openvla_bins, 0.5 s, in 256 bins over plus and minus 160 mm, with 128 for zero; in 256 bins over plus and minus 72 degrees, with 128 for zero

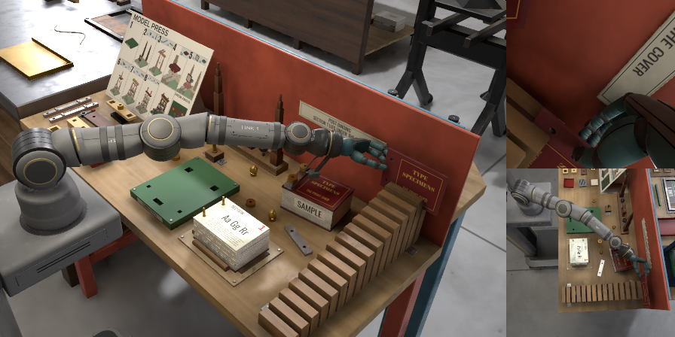R 310 -10 1198, 76 53 -38, 63 -45 63, 10, tips 13 28 104, 18 50 105, 3 51 106. Base. Camera 1765, 3 -80 -60

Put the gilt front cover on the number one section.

128 128 128 128 128 128 0 128 131 128 128 122 128 128 122 127 128 128 128
